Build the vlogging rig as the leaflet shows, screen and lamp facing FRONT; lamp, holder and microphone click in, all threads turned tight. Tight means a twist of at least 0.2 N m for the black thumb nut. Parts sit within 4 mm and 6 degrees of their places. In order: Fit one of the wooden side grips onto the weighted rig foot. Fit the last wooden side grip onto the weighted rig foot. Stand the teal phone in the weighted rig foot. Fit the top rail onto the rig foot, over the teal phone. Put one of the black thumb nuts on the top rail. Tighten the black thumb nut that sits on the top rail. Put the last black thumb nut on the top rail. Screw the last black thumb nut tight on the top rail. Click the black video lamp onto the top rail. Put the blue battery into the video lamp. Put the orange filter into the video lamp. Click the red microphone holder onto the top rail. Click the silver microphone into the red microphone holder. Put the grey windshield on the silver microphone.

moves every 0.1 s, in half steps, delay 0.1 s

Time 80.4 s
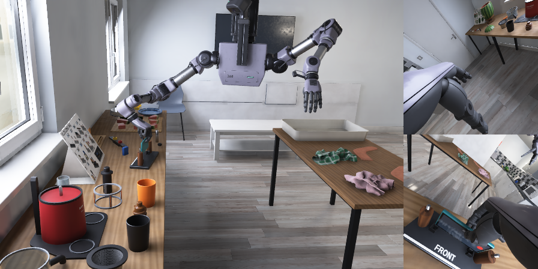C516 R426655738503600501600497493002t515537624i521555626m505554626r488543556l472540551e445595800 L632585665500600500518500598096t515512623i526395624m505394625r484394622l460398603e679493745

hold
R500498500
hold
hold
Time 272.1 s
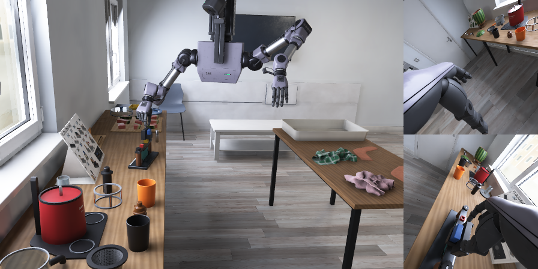C516 R426633748502600497470498405030t515515624i523578625m505544566r488542558l472539552e430611850 L599585692500600500518500598096t515512623i526395624m505394625r484394622l460398603e646493772

R449488502502536501500m500500505r500499505l500499504
R465492501502524501500r500499505l500499504
R483496502502512501500
hold
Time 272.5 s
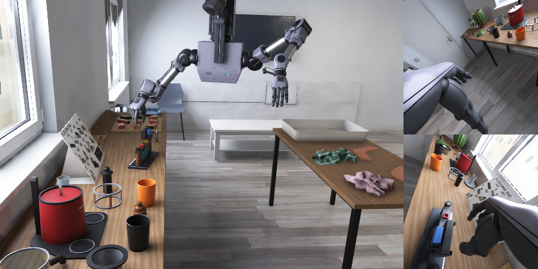C516 R415630748501600498448499415034t515512624i523580625m505543573r489540565l473538558e425608848 L599585692500600500518500598096t515512623i526395624m505394625r484394622l460398603e646493772

Rm500500501
R501500498500500500500
hold
R500500500 B500499499
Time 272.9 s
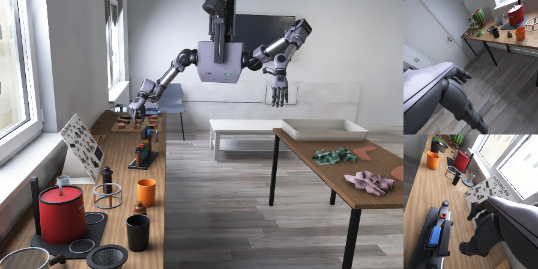C516 R415629748501600499446499416034t515512624i523580625m505543574r489540566l473538560e426608848 L599585692500600500518500598096t515512623i526395624m505394625r484394622l460398603e646493772

B502494492
B504483479
B507471464
B509459451
